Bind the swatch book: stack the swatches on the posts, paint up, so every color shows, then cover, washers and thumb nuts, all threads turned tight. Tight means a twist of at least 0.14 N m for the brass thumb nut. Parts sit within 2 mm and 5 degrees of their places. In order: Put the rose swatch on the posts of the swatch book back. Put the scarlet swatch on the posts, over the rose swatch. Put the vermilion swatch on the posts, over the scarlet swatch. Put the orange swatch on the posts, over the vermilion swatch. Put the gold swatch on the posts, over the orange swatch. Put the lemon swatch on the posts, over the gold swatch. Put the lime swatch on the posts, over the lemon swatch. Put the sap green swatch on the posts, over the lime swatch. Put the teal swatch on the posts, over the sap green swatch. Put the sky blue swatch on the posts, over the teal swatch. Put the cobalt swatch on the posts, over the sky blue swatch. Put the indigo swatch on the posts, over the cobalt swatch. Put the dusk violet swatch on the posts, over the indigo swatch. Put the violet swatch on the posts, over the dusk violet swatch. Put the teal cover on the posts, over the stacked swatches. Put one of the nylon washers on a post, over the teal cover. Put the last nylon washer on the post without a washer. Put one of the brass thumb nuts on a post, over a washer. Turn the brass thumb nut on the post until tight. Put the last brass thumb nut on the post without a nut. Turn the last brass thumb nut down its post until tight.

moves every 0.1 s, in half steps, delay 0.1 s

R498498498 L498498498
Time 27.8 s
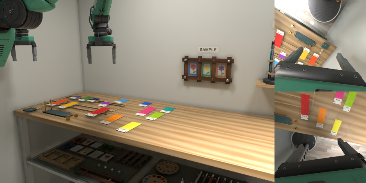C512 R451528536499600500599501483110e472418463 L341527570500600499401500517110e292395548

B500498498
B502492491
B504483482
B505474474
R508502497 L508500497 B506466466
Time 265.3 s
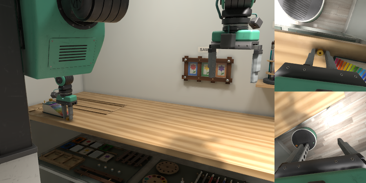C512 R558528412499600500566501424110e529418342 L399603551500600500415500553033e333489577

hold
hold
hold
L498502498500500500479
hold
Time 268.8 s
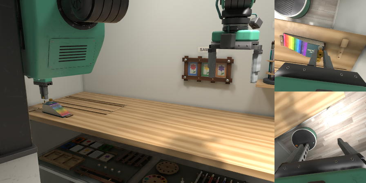C512 R558528412499600500566501424110e529418342 L357584586500600500415500553019e310455554

L497506494
L498508498
L498508500
L500508498
L500506498e498510500
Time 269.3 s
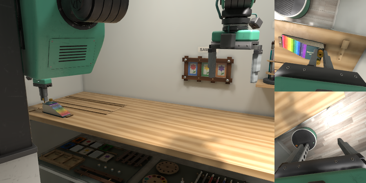C512 R558528412499600500566501424110e529418342 L356586585500600500415500553019e310456555

L500506498
L500508498
L500508498
L500504498
L500498498
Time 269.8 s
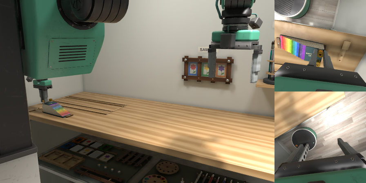C512 R558528412499600500566501424110e529418342 L356588585500600500415500553019e311458556

hold
hold
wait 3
L500498498500542500500
L500498498502582502500
L500498498502596502500
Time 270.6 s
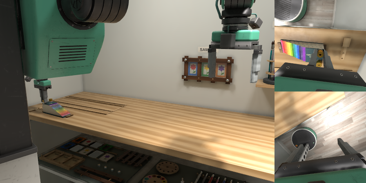C512 R558528412499600500566501424110e529418342 L356588585500600500428500570019e311457556

L500498498500598502500e505498505
L500498498500600502500
L500498498502600502500
L500498498502598502500
L500498498502598502500e502498502
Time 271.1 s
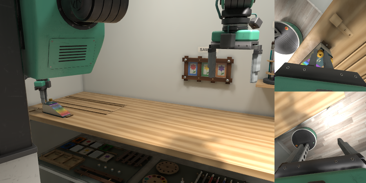C512 R558528412499600500566501424110e529418342 L356588585500600500513500599019e312456557

L500500500502598502500
L500500500502598502500
L500500498502600502500
L500500500502600500500e505498505
L500500500500598500500
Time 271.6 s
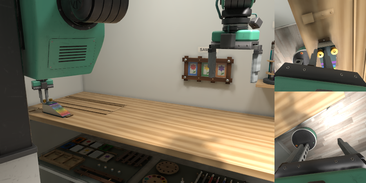C512 R558528412499600500566501424110e529418342 L356588585500600500587500549019e314454559

L500500500500598502500
L500500498502598502500
L500500498502598500500e502498502
L500500498500598500500
L500500498500592502500
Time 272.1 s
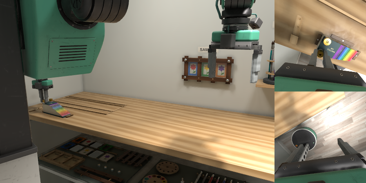C512 R558528412499600500566501424110e529418342 L356588585500600500591500460019e315453560

L500500498500558500500
L500500498500520500500
hold
hold
L500498498500500500500
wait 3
L500498498500500500510
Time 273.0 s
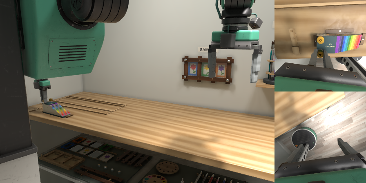C512 R558528412499600500566501424110e529418342 L356588585500600500572500430019e316453561

L500498498500500500509
hold
hold
L498498498500496500500
L498498498500460500500
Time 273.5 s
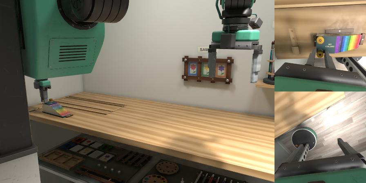C512 R558528412499600500566501424110e529418342 L356588585500600500572500431028e316453561

L500498498500412500500
L500496498500386498500
L500496498500382498500e491506491
L500496498500380500500
L500498498500380500500
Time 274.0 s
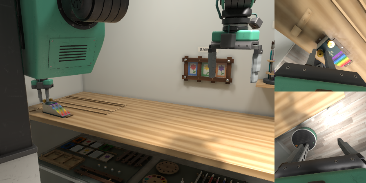C512 R558528412499600500566501424110e529418342 L356588585500600500599500511028e315453560

L498500498500380498500
L500500498500382498500e491506491
L500498498500382498500
L500498498500382498500
L500498498500380498500
